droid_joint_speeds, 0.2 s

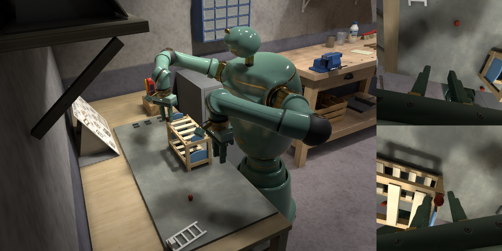R joints 125 30 -101 102 -104 104 6, 500 -112 171, -2 2 -100, 50 -87 -2, 33. L joints 125 64 -93 114 -119 126 6, 461 309 199, 0 0 -100, -1 -100 0, 35. Torso joints 211. Base. Camera 852 991 763, -33 -81 -48, -91 41 -7

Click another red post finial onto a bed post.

[0.06, 0.00, 0.01, -0.03, 0.03, 0.06, -0.06, 0.70, -0.12, -0.07, 0.00, -0.08, -0.02, -0.12, 0.05, 0.68, 0.000, 0.000, 0.000, 0.00]
